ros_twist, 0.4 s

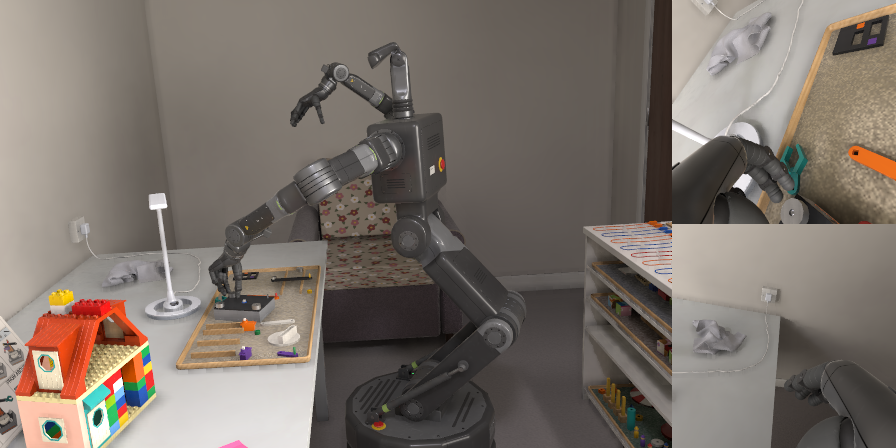R 461 -226 478, -5 41 -91, 99 12 0, 96, tips 15 -12 123, 21 106 124, 4 106 125, -13 107 122, -28 104 102. L 406 468 57, -3 2 -100, -94 34 4, 38, tips 14 -20 124, 23 -75 124, 6 -72 125, -10 -42 61, -22 -40 54. Base. Camera -648 1992 696, 41 -88 -24, -91 -40 -7

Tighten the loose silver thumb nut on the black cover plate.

right_twist: {linear: {x: 0.000, y: 0.000, z: 0.000}, angular: {x: 0.00, y: 0.00, z: 0.00}}
right_gripper: {position: 0.096}
right_thumb: {thumb_x: 0.000, thumb_y: 0.000, thumb_z: 0.000}
right_index: {index_x: 0.000, index_y: 0.000, index_z: 0.000}
right_middle: {middle_x: 0.000, middle_y: 0.000, middle_z: 0.000}
right_ring: {ring_x: 0.000, ring_y: 0.000, ring_z: 0.000}
right_little: {little_x: 0.000, little_y: 0.000, little_z: 0.000}
left_twist: {linear: {x: 0.000, y: 0.000, z: 0.001}, angular: {x: 0.07, y: 0.07, z: 1.00}}
left_gripper: {position: 0.035}
left_thumb: {thumb_x: 0.000, thumb_y: -0.003, thumb_z: 0.000}
left_index: {index_x: 0.001, index_y: 0.007, index_z: 0.003}
left_middle: {middle_x: 0.000, middle_y: 0.000, middle_z: 0.000}
left_ring: {ring_x: 0.000, ring_y: -0.001, ring_z: 0.003}
left_little: {little_x: 0.003, little_y: 0.001, little_z: 0.012}
cmd_vel: {linear: {x: 0.000, y: 0.000}, angular: {z: 0.000}}
